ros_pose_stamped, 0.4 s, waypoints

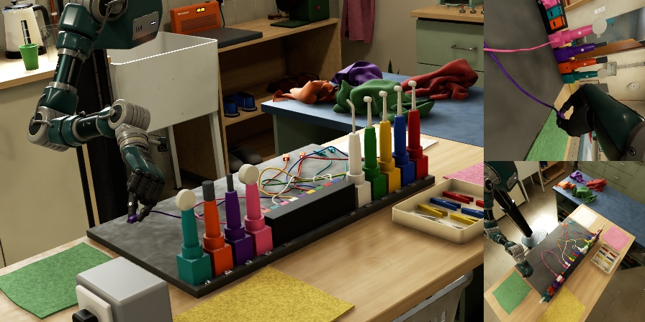R 408 -578 89, -14 -56 -82, 96 -29 3, 2, tips 15 35 124, 16 57 126, 6 45 62, -10 43 56, -22 42 50. Base. Camera 1258 -1779 710, -42 84 -34, 91 42 -8
pose: {position: {x: 0.4083, y: -0.5783, z: 0.0893}, orientation: {x: 0.770, y: 0.562, z: -0.235, w: 0.193}}
gripper: {position: 0.0016}
thumb: {thumb_x: 0.0147, thumb_y: 0.0346, thumb_z: 0.1244}
index: {index_x: 0.0165, index_y: 0.0574, index_z: 0.1256}
middle: {middle_x: 0.0064, middle_y: 0.0450, middle_z: 0.0624}
ring: {ring_x: -0.0101, ring_y: 0.0426, ring_z: 0.0555}
little: {little_x: -0.0220, little_y: 0.0418, little_z: 0.0504}
base: {forward: 0.0000, left: 0.0000, turn_left: 0.000}

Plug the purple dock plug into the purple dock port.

pose: {position: {x: 0.4063, y: -0.5786, z: 0.0918}, orientation: {x: 0.672, y: 0.676, z: -0.198, w: 0.227}}
gripper: {position: 0.0000}
thumb: {thumb_x: 0.0160, thumb_y: 0.0461, thumb_z: 0.1210}
index: {index_x: 0.0178, index_y: 0.0455, index_z: 0.1219}
middle: {middle_x: 0.0064, middle_y: 0.0450, middle_z: 0.0622}
ring: {ring_x: -0.0101, ring_y: 0.0435, ring_z: 0.0555}
little: {little_x: -0.0216, little_y: 0.0418, little_z: 0.0504}
